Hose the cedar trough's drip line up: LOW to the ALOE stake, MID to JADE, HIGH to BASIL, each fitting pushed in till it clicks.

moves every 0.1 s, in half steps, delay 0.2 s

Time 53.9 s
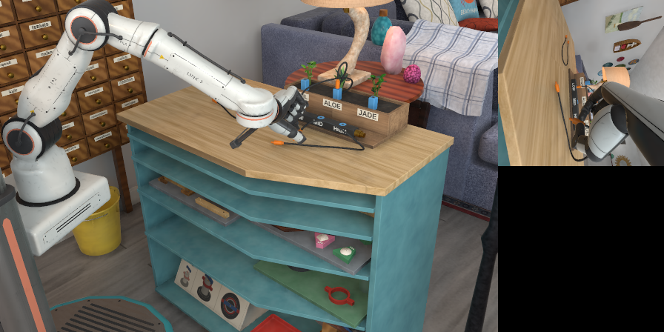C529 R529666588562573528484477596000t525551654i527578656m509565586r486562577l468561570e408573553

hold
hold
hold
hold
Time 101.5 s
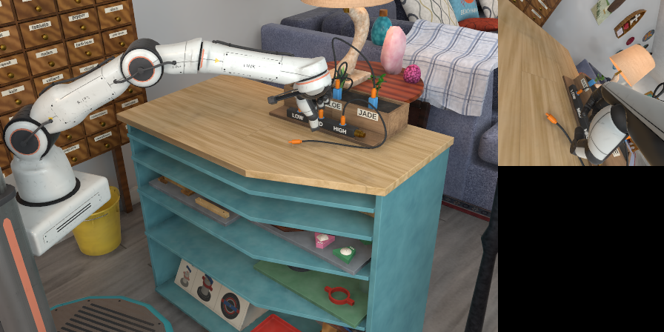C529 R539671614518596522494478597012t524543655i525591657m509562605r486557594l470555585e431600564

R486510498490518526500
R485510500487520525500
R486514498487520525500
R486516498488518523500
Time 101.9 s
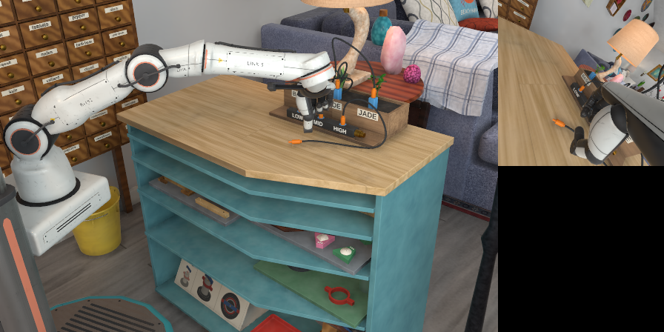C529 R535673613499599513512487598012t524543655i525591657m509562605r486557594l470555585e433604565

R483524497490514522500
R482528499494510516500
R484528498498504510500
R488518499500500504500
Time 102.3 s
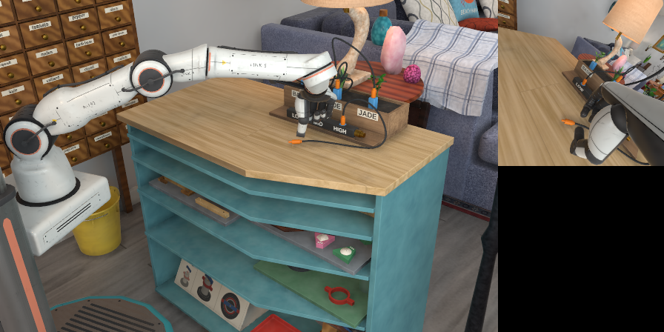C529 R531678612483598506526498597012t524543655i525591657m509562605r486557594l470555585e435609567

hold
R497500499
hold
hold
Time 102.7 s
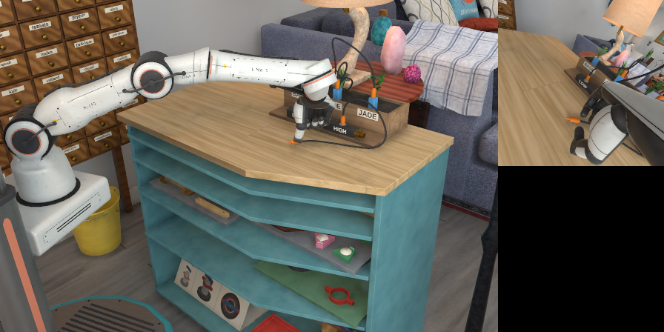C529 R530681612480598506527500596012t524543655i525591657m509562605r486557594l470555585e435610567

R496506511
R495514522
R493520527
R494522525
R495522513
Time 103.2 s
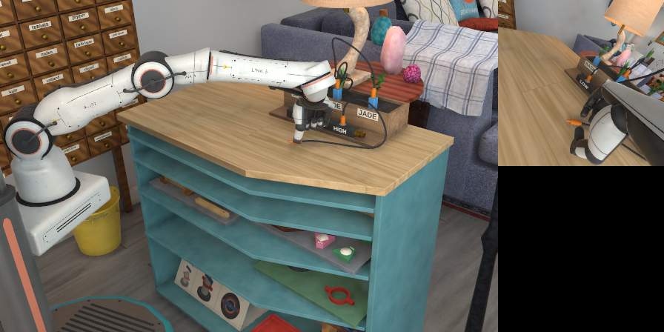C529 R529684615480598506527500596012t524543655i525591657m509562605r486557594l470555585e436610569

R497520503
R499516498
R499512498
R497510499
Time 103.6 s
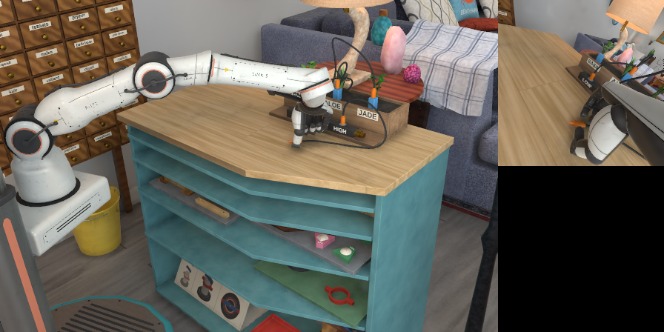C529 R529689618480598506527500596012t524543655i525591657m509562605r486557594l470555585e436611570

R497508499
Rt500499501
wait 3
R496504502t500501501i500497500
Rt500503501i500495500
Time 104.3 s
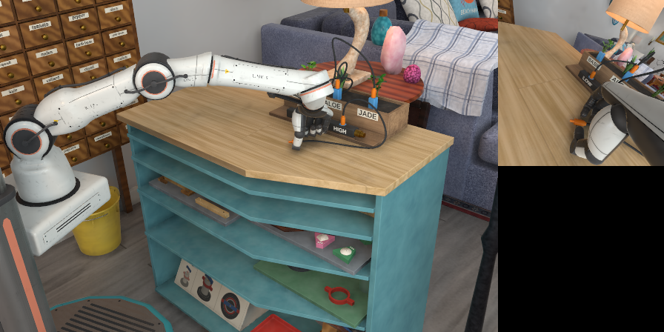C529 R529690618480598506527500596012t525543654i525591656m509562605r486557594l470555585e436611570

hold
Rt500503501i501495501
Ri500495501
Rt499502500i500495500
R496504500500498500500t499503500i500495500
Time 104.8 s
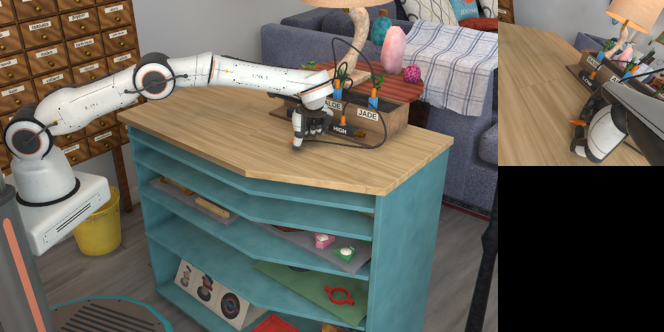C529 R529690618480598506527500596007t525546654i525587656m509562605r486557594l470555585e436611570

Rt500503501i501495500
Rt500503501i500498500
Rt500501500i500498499m500500499r500500499l500500499
Rt501503498i501496497m500500496r500500496l500501497
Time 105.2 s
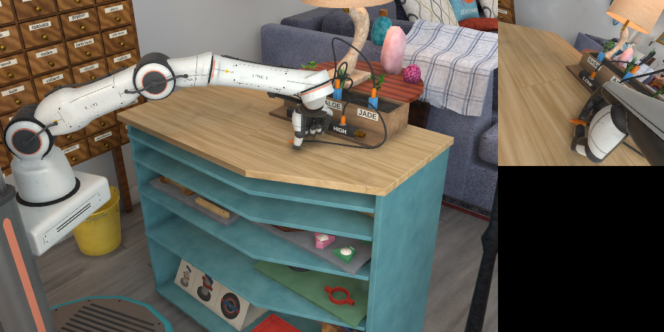C529 R529690618480598506526500597002t524549654i526581657m509562605r486557594l470555585e436611570

Rt500505497i501493496m500499495l501501496
Rm500500495r500500496l501501496
Rt500506498m500500495r500500496l501501496
Ri501494498m500500496r500500496
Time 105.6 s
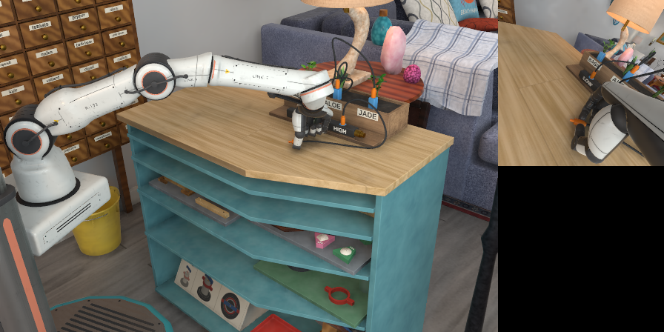C529 R529691618480598506526500597000t525549653i526580656m509562602r486557591l470556582e436611570

Rm500500496r500501496l500501497
Rm500500496r500501496l500501497
R497500499t501510497i502491496m500500496r499501496l500501497
R496490502t502518493i503483491m500501497r499501498
